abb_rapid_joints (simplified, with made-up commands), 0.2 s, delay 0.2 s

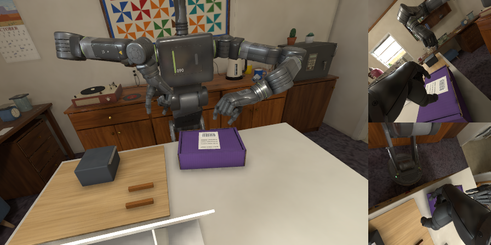R joints 116 49 -109 116 114 -74 -59, 367 -183 184, 26 -32 -91, -45 80 -41, 33, tips 15 14 124, 15 80 125, 6 43 74, -10 41 66, -21 39 59. L joints 76 46 -81 94 137 -51 -69, 440 58 142, -4 -45 -89, 6 89 -45, 30, tips 14 -16 125, 15 -78 126, 6 -44 72, -10 -41 65, -22 -40 59. Torso joints 339. Base. Camera 976 -146 458, -87 9 -49, 16 98 -10
T_ROB_R: MoveAbsJ [116.3,48.8,-108.7,116.2,114.3,-73.9,-59.3], v10, fine, tool0;
T_ROB_R: g_MoveTo 33.1;
T_ROB_R: Set_thumb [14.9,13.8,124.1];
T_ROB_R: Set_index [15.1,80.4,125.2];
T_ROB_R: Set_middle [6.5,43.4,74.2];
T_ROB_R: Set_ring [-9.7,40.6,65.6];
T_ROB_R: Set_little [-21.5,38.8,59.3];
T_ROB_L: MoveAbsJ [75.7,46.2,-81.2,94.1,136.6,-51.4,-69.0], v10, fine, tool0;
T_ROB_L: g_MoveTo 30.3;
T_ROB_L: Set_thumb [14.2,-15.7,125.0];
T_ROB_L: Set_index [15.1,-78.3,125.8];
T_ROB_L: Set_middle [6.3,-43.7,72.1];
T_ROB_L: Set_ring [-9.7,-40.7,64.7];
T_ROB_L: Set_little [-21.5,-39.5,58.7];
Set_torso [339.0];
Set_base [0.0,0.0,0.0];

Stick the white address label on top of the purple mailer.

T_ROB_R: MoveAbsJ [116.4,48.8,-108.6,116.1,114.4,-74.0,-59.3], v10, fine, tool0;
T_ROB_R: g_MoveTo 33.2;
T_ROB_R: Set_thumb [15.1,13.6,124.1];
T_ROB_R: Set_index [15.1,80.6,125.2];
T_ROB_R: Set_middle [5.7,43.4,73.9];
T_ROB_R: Set_ring [-9.7,40.6,64.8];
T_ROB_R: Set_little [-21.2,38.8,59.4];
T_ROB_L: MoveAbsJ [78.4,55.6,-79.6,91.7,136.4,-59.0,-68.6], v300, fine, tool0;
T_ROB_L: g_MoveTo 33.2;
T_ROB_L: Set_thumb [14.8,-13.3,124.4];
T_ROB_L: Set_index [14.9,-79.4,125.9];
T_ROB_L: Set_middle [6.3,-43.7,74.5];
T_ROB_L: Set_ring [-9.7,-39.7,65.7];
T_ROB_L: Set_little [-21.5,-38.5,59.7];
Set_torso [338.1];
Set_base [0.0,0.1,0.0];
